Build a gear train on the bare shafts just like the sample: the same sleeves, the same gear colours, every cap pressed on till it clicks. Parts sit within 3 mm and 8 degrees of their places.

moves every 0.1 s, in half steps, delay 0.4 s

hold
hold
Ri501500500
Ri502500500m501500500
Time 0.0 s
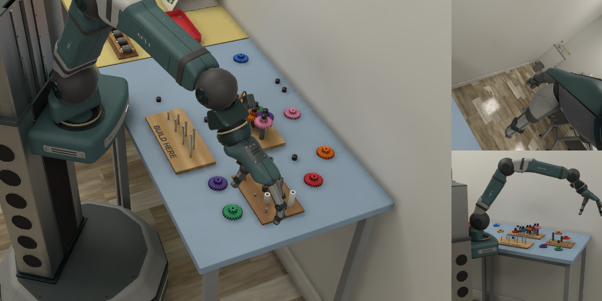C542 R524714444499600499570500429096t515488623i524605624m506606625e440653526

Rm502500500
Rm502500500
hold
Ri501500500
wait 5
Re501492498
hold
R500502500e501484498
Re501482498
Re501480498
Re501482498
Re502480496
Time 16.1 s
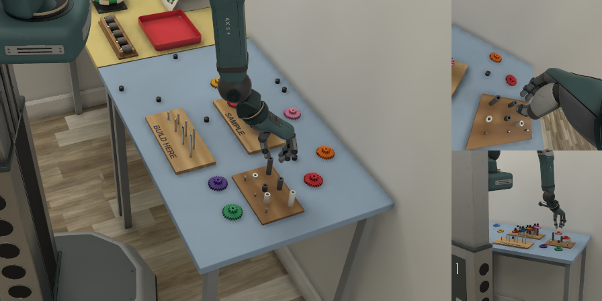C542 R541751518500600500600500494020t515530624i524564626m506564625e492613518

R500502504
hold
R500502500
hold
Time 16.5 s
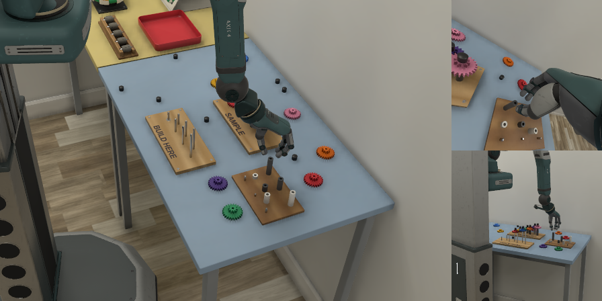C542 R540756526500600500600500500020t515529624i524564626m506564625e493617523

hold
hold
R500510500
R500520500
R500530500
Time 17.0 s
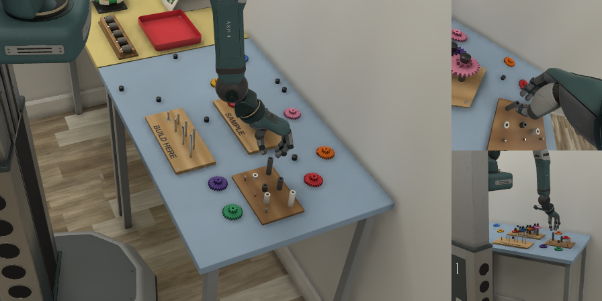C542 R540757527500600500600500500020t515529624i524564626m506564625e493618523

R500532500
R500524500
R500514500
R500506500
hold
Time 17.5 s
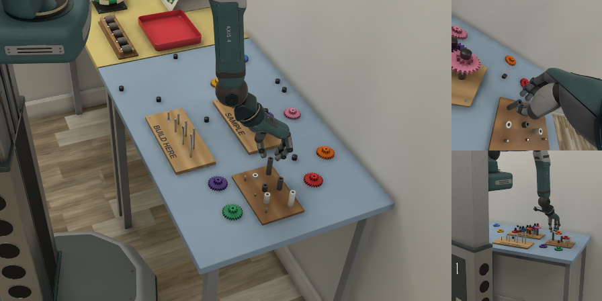C542 R540760527500600500600500500020t515529624i524564626m506564625e494621523

hold
R500500500t500506500i500493500m500495500
hold
R500502500i500493499m500495500
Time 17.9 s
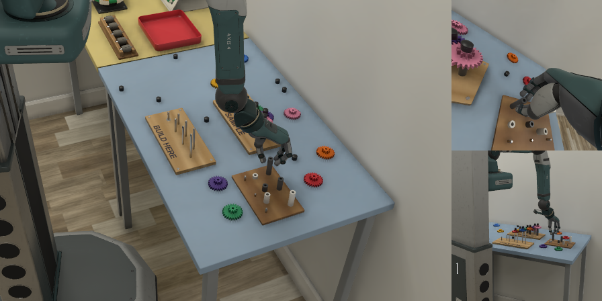C542 R541764527500600500600500500020t515529624i524564626m506564625e494625523

Rt500505500i500493499m500495500
Rt500505500i500493500m500495500
Rt500500499i500499500m500495500
Rt500504498i499499499m500499499
Rt501507497i499498498m500499498
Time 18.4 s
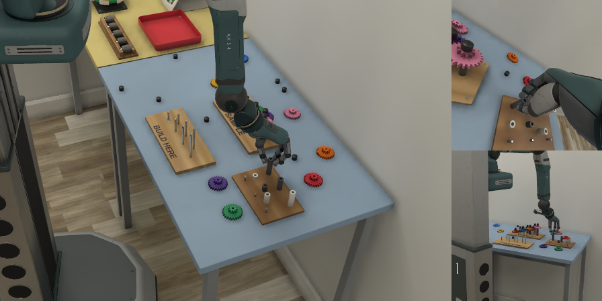C542 R541764527500600500600500500010t515534625i524558626m506560625e494625523

Rt500506499i499499499m500500499
Rm500499499
Ri499498499
Rm500498499
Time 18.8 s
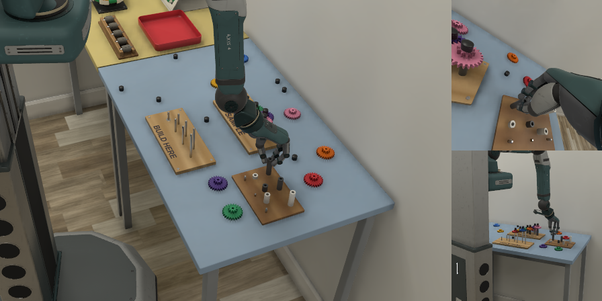C542 R541764527500600500600500500007t515534625i524555626m506556626e494625523

hold
hold
Rt501504499
hold
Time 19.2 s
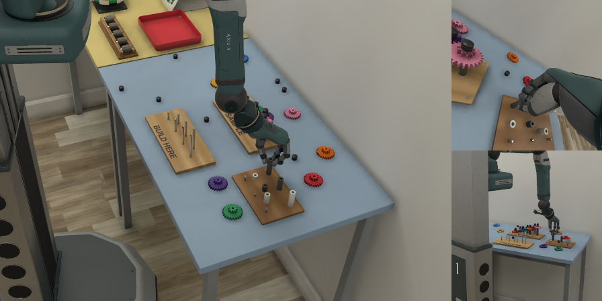C542 R540764527500600500600500500007t515536625i524556626m506558625e494625523

hold
hold
hold
hold
hold
